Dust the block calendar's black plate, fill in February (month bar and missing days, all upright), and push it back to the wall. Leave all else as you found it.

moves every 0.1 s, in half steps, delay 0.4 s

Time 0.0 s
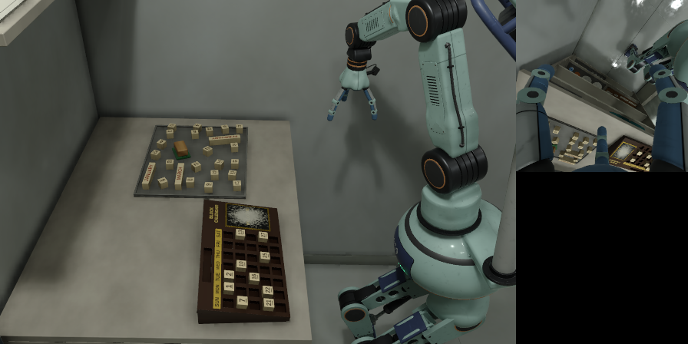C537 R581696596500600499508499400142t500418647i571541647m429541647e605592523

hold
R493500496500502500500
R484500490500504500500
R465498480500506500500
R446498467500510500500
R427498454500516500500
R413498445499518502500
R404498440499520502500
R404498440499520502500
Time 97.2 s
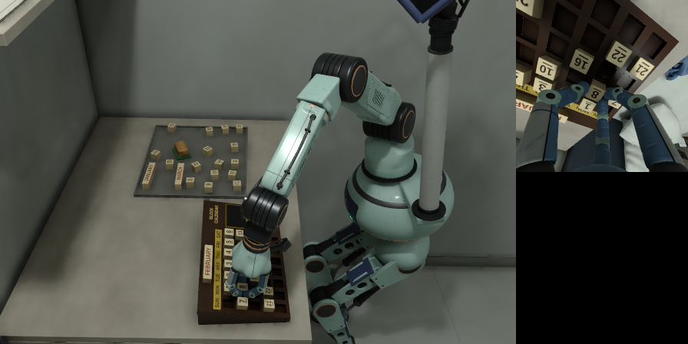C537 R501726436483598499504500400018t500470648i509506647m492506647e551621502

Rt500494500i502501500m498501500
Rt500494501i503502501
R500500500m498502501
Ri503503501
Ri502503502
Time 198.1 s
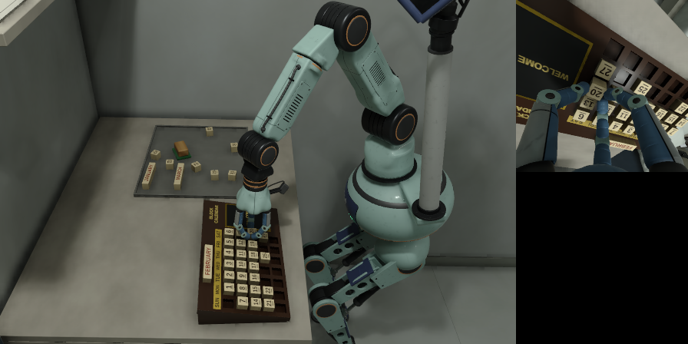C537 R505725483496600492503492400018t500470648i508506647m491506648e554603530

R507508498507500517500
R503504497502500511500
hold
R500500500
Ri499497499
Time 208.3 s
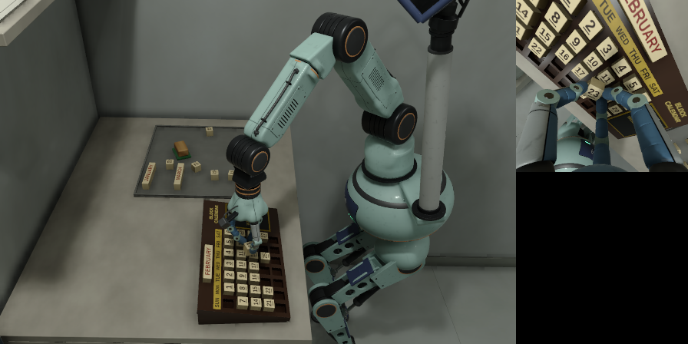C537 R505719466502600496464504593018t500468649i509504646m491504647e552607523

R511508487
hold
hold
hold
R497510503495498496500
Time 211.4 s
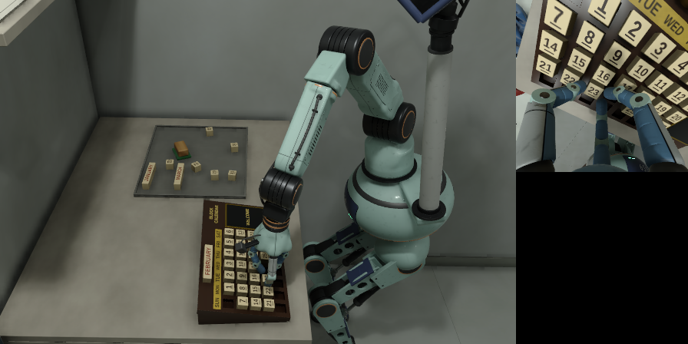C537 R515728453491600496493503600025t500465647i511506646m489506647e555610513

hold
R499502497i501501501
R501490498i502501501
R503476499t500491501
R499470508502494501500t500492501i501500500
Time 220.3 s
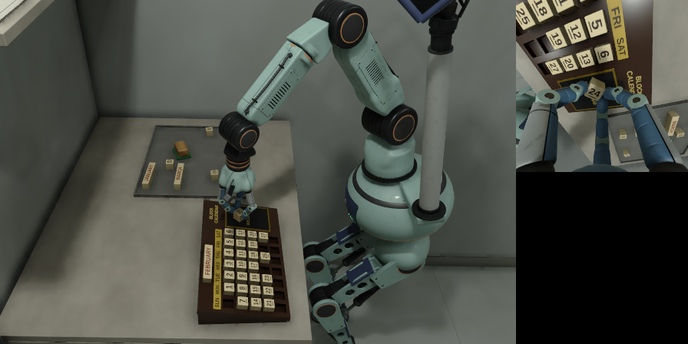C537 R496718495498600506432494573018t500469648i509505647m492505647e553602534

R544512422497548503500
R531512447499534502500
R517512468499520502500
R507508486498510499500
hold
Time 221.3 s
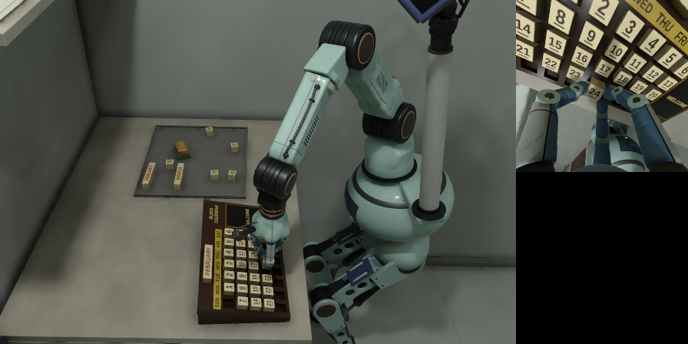C537 R515722461498600507496492600018t500469648i509505647m492505647e556608516

R497518501
R497514501
R498510499
R498508499
R497504497
R495502496497502501500
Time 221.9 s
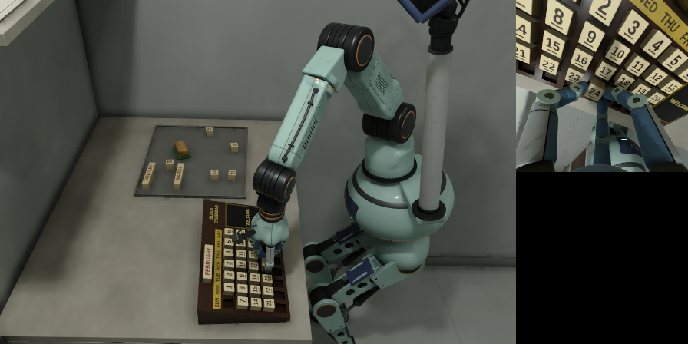C537 R515725461498600507496493600018t500469648i509505647m492505647e555609515

R498504499493500508500
R501506503489498515500
R505508504490498518500
R507508504492500516500
R506506502497500509500
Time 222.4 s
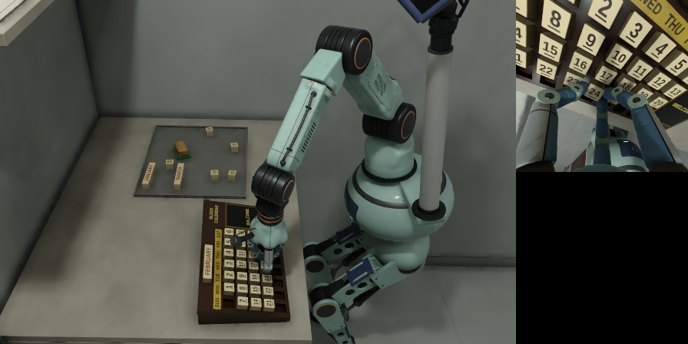C537 R514726461498600507496493600018t500469648i509505647m492505647e554610514

hold
hold
Rt500496500i502501500m498501500
Rt500497499
hold
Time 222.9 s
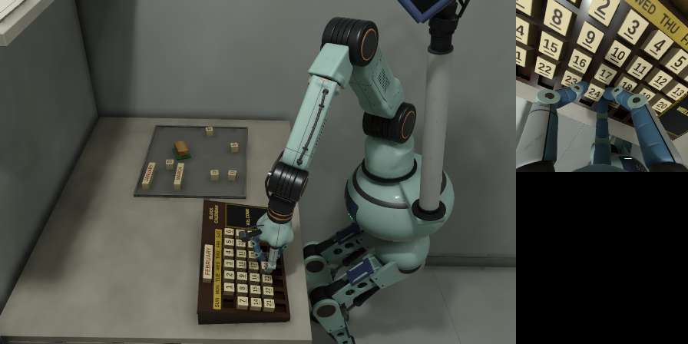C537 R515728462485599499496500600018t500469648i509505647m492505647e557606517

Rt500497499i502501500m498501500
Rt500495500i502501500m498501500
Rt500492501i503501500m497500500
Rt500491502i503501501
Ri504502502m498501500
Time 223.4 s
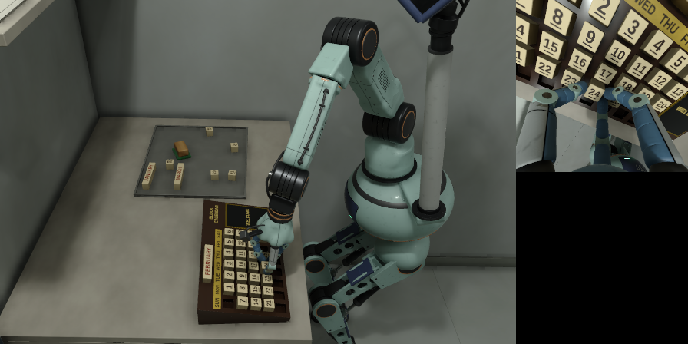C537 R515728462484599499496500600021t500467647i510506647m491506647e558606517

Rt500491502i503503502m498502500
R499504497i502504502
Ri502505501m498503501
Rm499503501
R499502497i501505501m500504501
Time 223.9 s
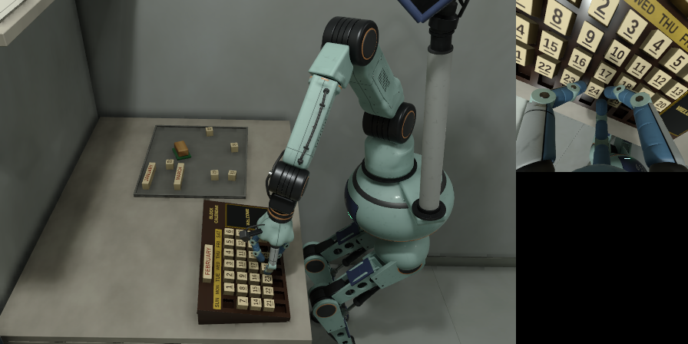C537 R515728462485599499496500600025t500465647i512505647m488506646e558606517

R501490498m501503501
R502478501i500504501
R501472511502496501500t500491501i499501500
R495474526502492501500i499498500m500498500
R485482550503486499500t500502499i500497499m499498500
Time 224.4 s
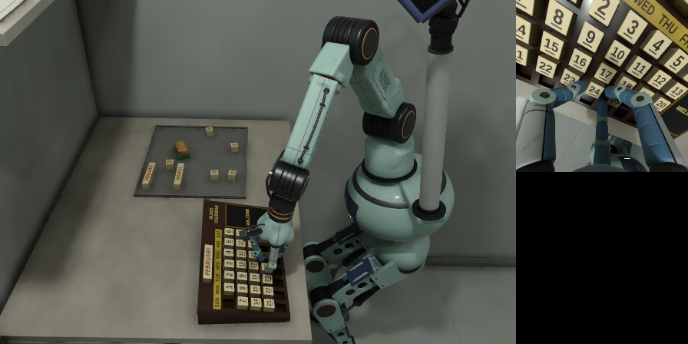C537 R515727462485599499496501600027t500465647i513507647m487508646e558606517

R475490572503478497500t500504499
R468496593505472498500t500504499i501499499
R464498606505468498500t500504499
R462500612505466498500
R462500612507464498500t500502499
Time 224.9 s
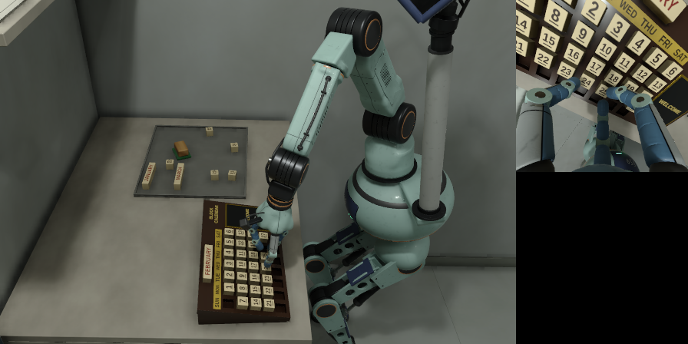C537 R514721468485599499489499599034t500456649i512508647m488509647e560602523

R460500611507464498500
R459500613507466498500
R462500612505466498500
R462502612505464498500
R462502612507464498500
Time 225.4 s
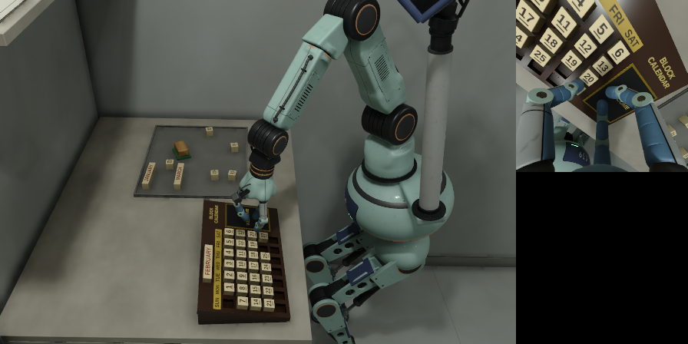C537 R504721496488599499460496592030t500462647i513507647m487508647e560598537

R460502611507464498500
R460502611505464498500
R463502610506466496500
R461502614505464498500
R460504611505464498500
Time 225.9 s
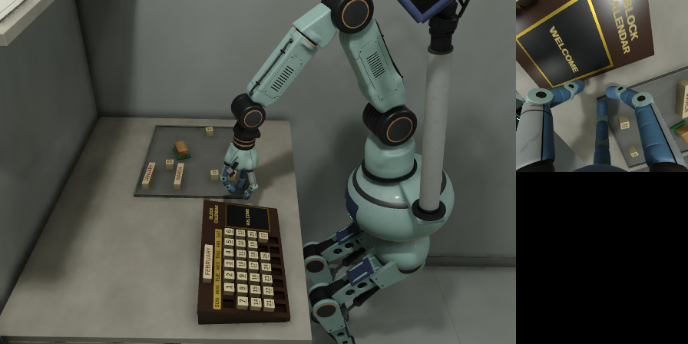C537 R493721527491600499432495573030t500462647i513507647m487508647e558597547

R460504611505464498500
R462504612505464498500
R462504612503466497500
R462504612503466497500
R460506611503464497500
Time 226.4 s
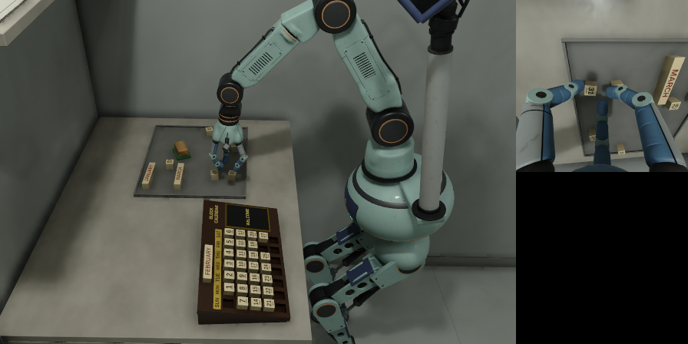C537 R483722558494600499412495547030t500462647i513507647m487508647e551601556

R462506612503464497500
R463506610503466497500
R463504608503466499500
R467504597503470499500
R473506580503476499500
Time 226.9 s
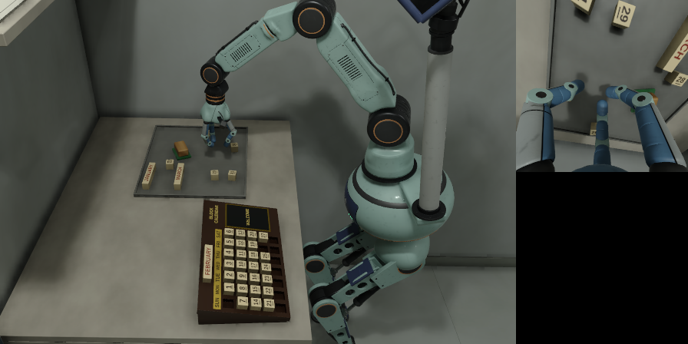C537 R472723589497600499401497515030t500462647i513507647m487508647e541609568

R479506556503482499500
R486504533502488501500
R494502517
hold
hold
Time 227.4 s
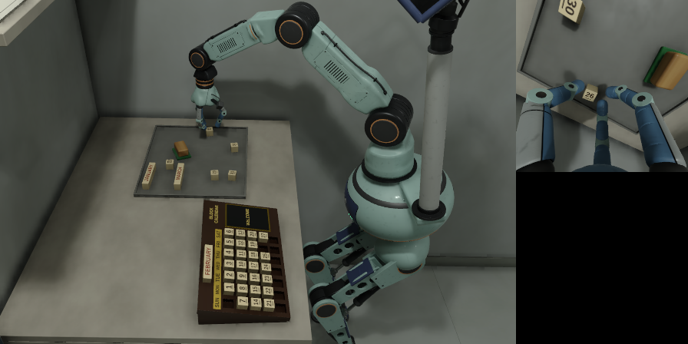C537 R462724616500600499401500485030t500462647i513507647m487508647e532622582

hold
hold
R498512499
R498526499
R498528499
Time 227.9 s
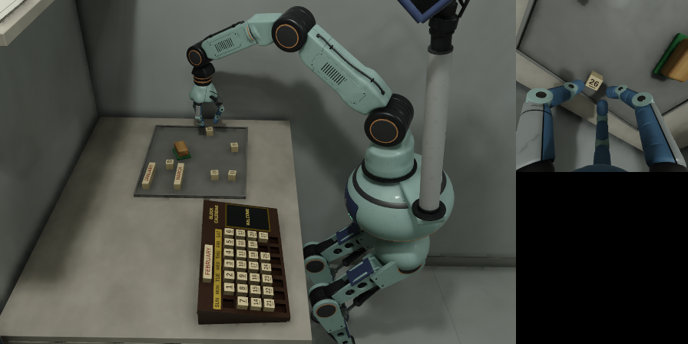C537 R461725621500600500402500480030t500462647i513507647m487508647e531625585

R500526500
R500520500
R500514500
R500508500
hold
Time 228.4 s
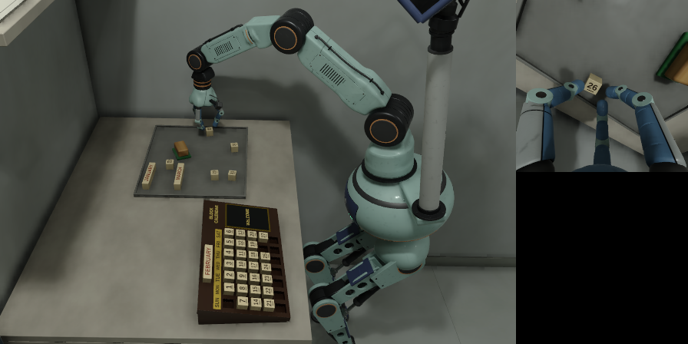C537 R460729621500600500402500480030t500462647i513507647m487508647e530627585

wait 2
Rt500502501i498499500m502498500
hold
Rt500502501i498499500
Rt500503501i498499500m503498500
Rt500504500i498499500m503498499
Rt500504500i498499500
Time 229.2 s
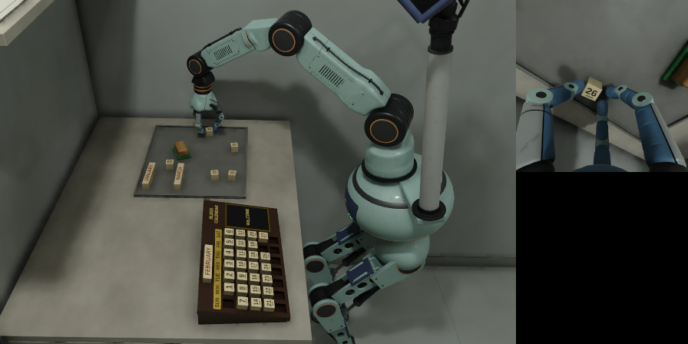C537 R460733621500600500402500480029t500463647i513507647m487508647e529629585

Rt500505500i498499500
hold
Rt500505500i498499500m501499500
Rt500506499i498498500m502498500
Rt500508498m502497499
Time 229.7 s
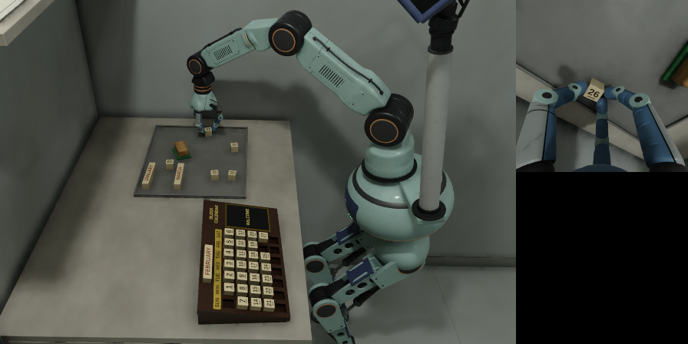C537 R460733621500600500402500480021t500467648i510506647m491505647e529629585

Rt500508497i498496498m502496498
R500496500t500509497m501495498
R500478500
R501458498
R506454487500504500500
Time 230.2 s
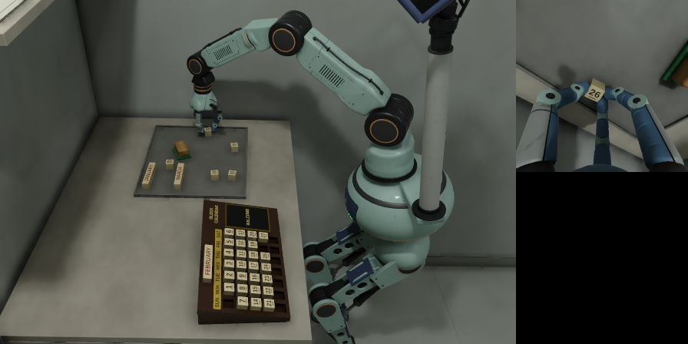C537 R460733621500600500402500480019t500470649i509506648m491506648e529629585

R512458472500510500500
R518466447500518500500
R528478425500526500500
R537484403500534500500
R543488388500538500500
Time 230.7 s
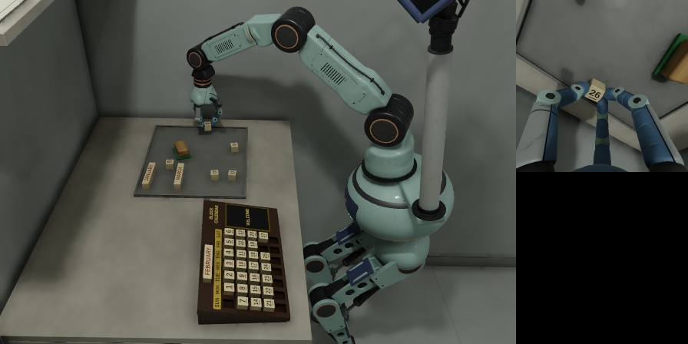C537 R461726620500600500402500481018t500470648i509506647m491506647e531625584

R544490382502540501500
R544492384500540500500
R544494382500542500500
R544494384500542500500
R544496384499542502500
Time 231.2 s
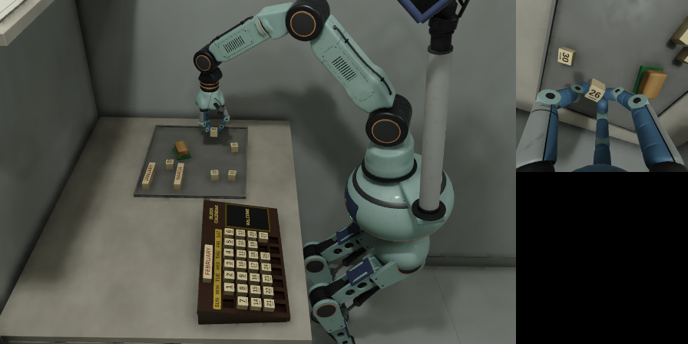C537 R469719598499600501400499508018t500470648i509506647m491506647e540611571

R544498384499542502500
R544498382497542501500
R542498383497542501500
R544500382499542502500
R544502382499542502500
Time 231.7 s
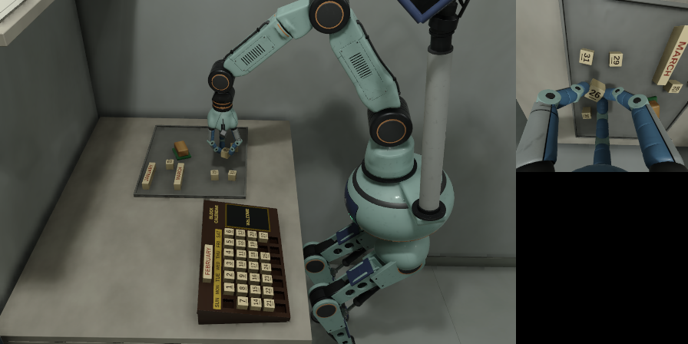C537 R482717566498600504411497546018t500470648i509506647m491506647e551601557

R543504381499542502500
R542506383499542502500
R544506382497542501500
R544506382497542501500
R542508383499542502500
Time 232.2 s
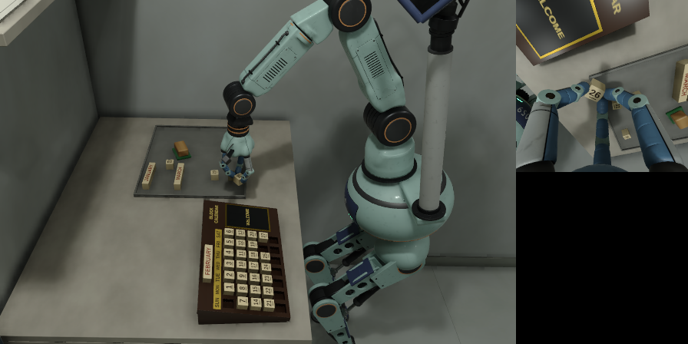C537 R494717533498600505436494576018t500470648i509506647m491506647e559597548

R544510384499542504500
R537510398497536503500
R531510415497530501500
R521510439499522502500
R514510465500514500500
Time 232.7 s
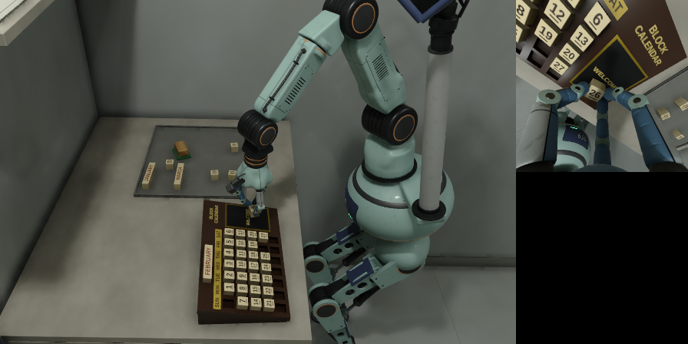C537 R507719501498600507471492595018t500470648i509506647m491506647e559598536

R508508484498506499500
hold
hold
hold
R496508499498498499500
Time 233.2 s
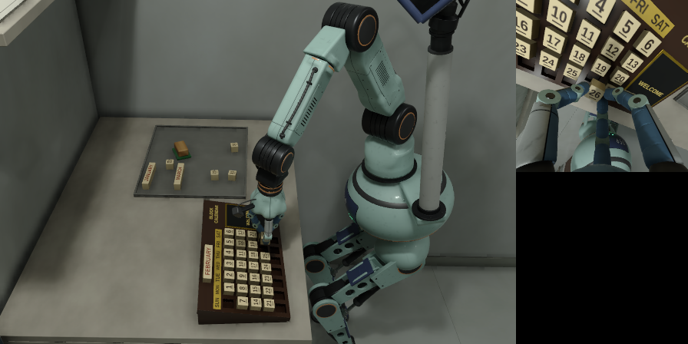C537 R514721480497600508495492600018t500470648i509506647m491506647e558602526

R492516497498496499500
R494518498
R496514499
R497510501
R497508501
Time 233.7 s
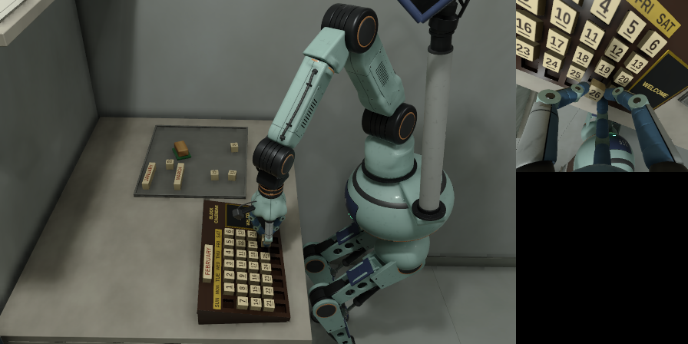C537 R514723480497600507495493600018t500470648i509506647m491506647e557602526

R497504497
R496502494
R499504497496498507500
R503506503489498515500
R507508504490500518500
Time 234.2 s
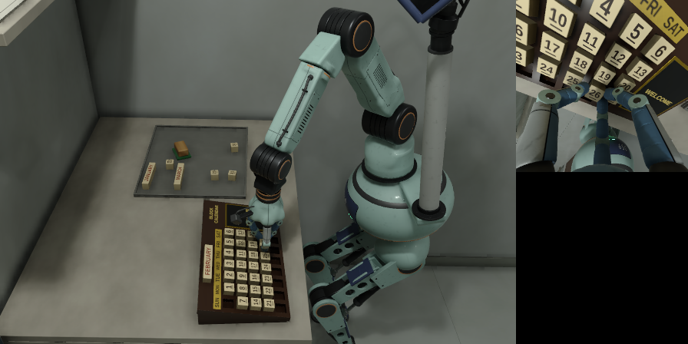C537 R513726480497600507494493600018t500470648i509506647m491506647e555604524

R505508504494500517500
R502504501496498511500
R502500501
R502500501500500500500
Rm501496499
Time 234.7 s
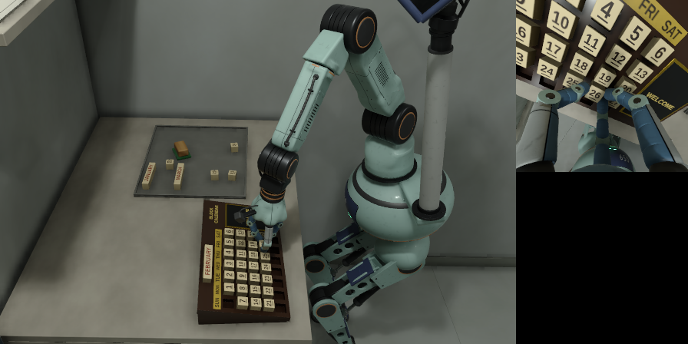C537 R513728479489599501494498600018t500471648i508507647m491506647e558602526

Rt500496500i502501500m498501500
Rt500498499
Rt500498499
Rt500497499i502501500m498501500
Rt500496500i502501500m497500500
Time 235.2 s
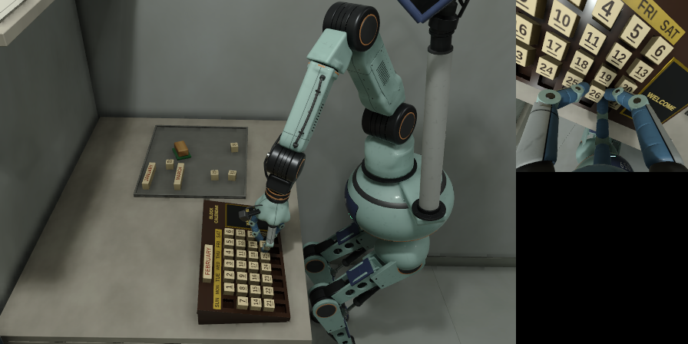C537 R513728480484599499493500600018t500471648i508507647m491506647e559601527

Rt500494501i503501500
Rt500492502i503501501m497501501
hold
hold
Rt500492502i500501501m500502501
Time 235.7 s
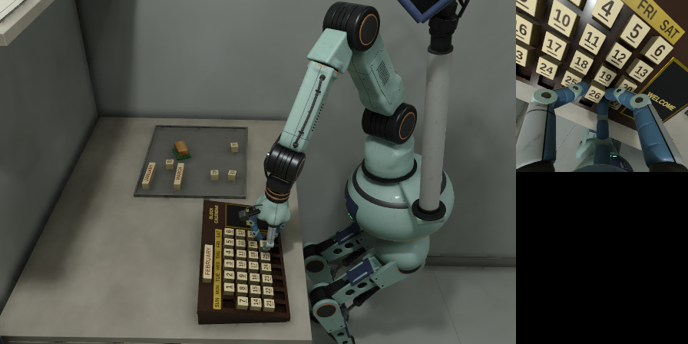C537 R513728480484599499493500600022t500469646i510508646m489507646e559601527

Rt500491502i499502501m500503501
Rm500504501
R499504497i498503500
Ri498502499m499504501
R501496498i499502499m499504501
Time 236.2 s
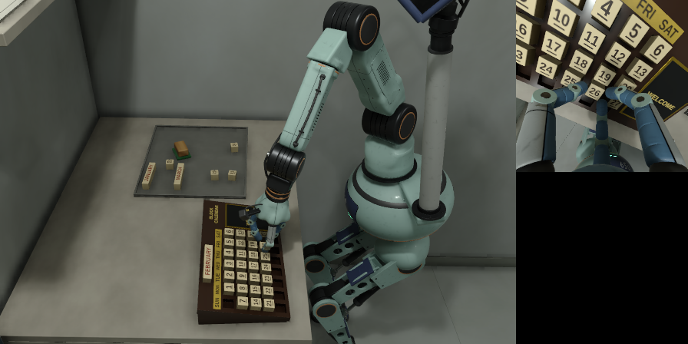C537 R513728480484599499493500600025t500467647i512508647m488507647e559601527

R503482499
R499472504500498500500
R491470514503492499500t500496499i501498500m500498499
R474478531503486497500t500498499i502498500
R455486550503476497500t500501499i502498500
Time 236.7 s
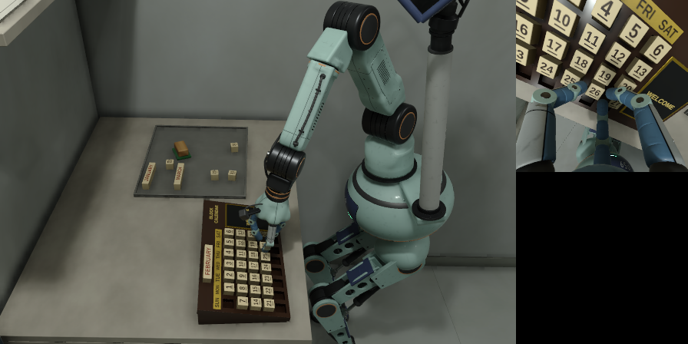C537 R513727480484599499493500600026t500466647i511509647m488508647e559601527

R439492568505466498500t500502499
R425498582507460498500t500503499i501499500m499500500
R418500591508456496500
R415502594508454496500m499500500
R415502594508454496500t500501500
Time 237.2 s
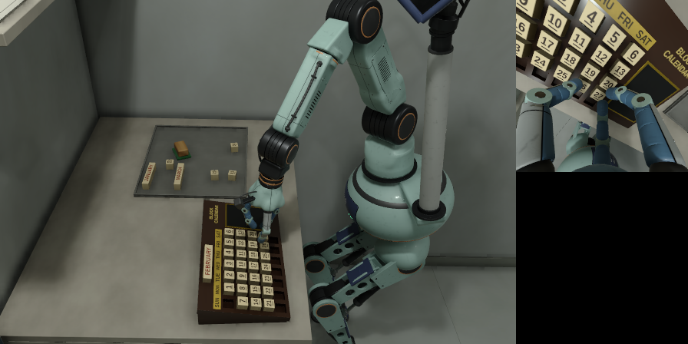C537 R508721486486599499482498598031t500459647i512508647m488508647e561598533

R418502591506454496500
R418502592505454498500
R418504592505454498500
R416504592505454498500
R416504592505454498500
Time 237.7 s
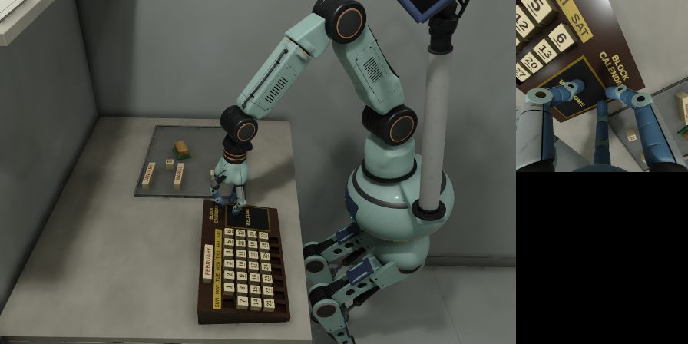C537 R486721511490599499444495583030t500462647i513508647m487508647e552601540

R416504592505454498500
R415506594505454498500
R416508592503454497500
R418508591503454497500
R424506586503458497500
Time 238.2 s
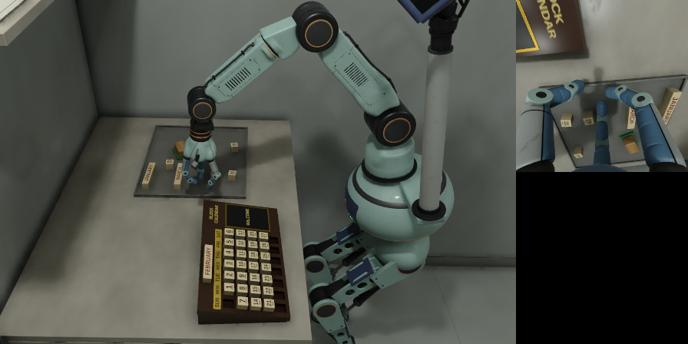C537 R463722536494600499414496551030t500462647i513508647m487508647e539610548

R432506574503464497500
R447506556503472499500
R466506537500480500500
R480504521500490500500
hold
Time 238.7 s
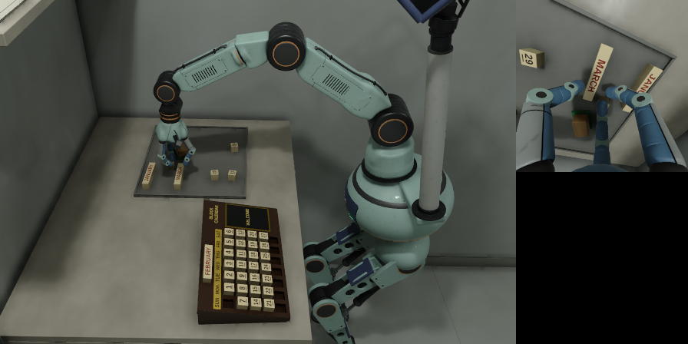C537 R441724561499600499401499511030t500462647i513508647m487508647e523629558

hold
hold
hold
R501512503500498500500
R501524504
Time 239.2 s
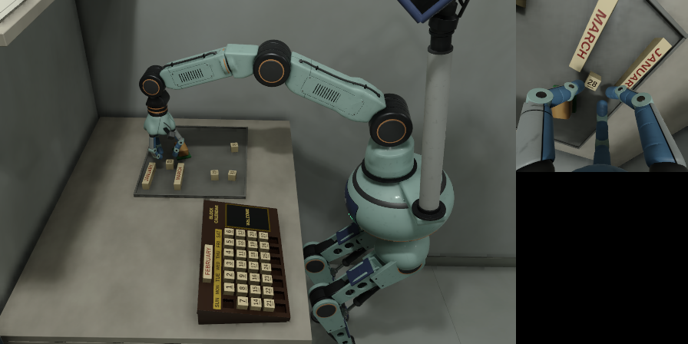C537 R432725570501600500400501495030t500462647i513508647m487508647e516641563

R501530503
R500526500
R500520500
R500514500
hold
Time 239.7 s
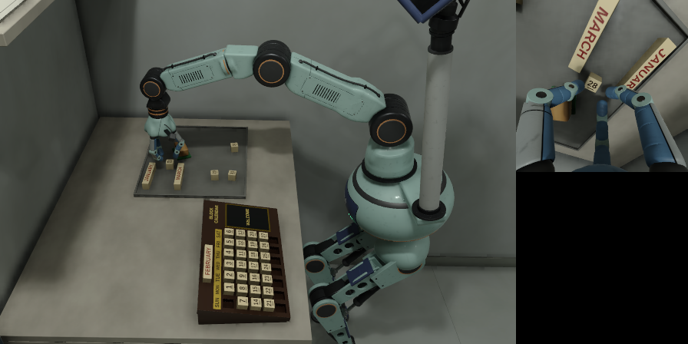C537 R433728571501600500400501494030t500462647i513508647m487508647e516642563

R500502500
hold
hold
Rt500503501i498499500m502499500
Rt500502501
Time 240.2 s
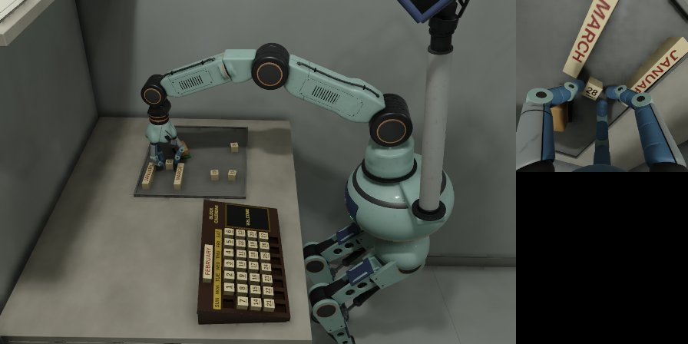C537 R433733571500600500400500494030t500462647i513508647m487508647e515644563

Rt500502501
Rt500503501i498499500m502499500
Rt500504500i498499500m502499500
Rt500504500i498499500m502499500
Rt500505500i498499500m502498500
hold
Rt500505499i498497499m503498499
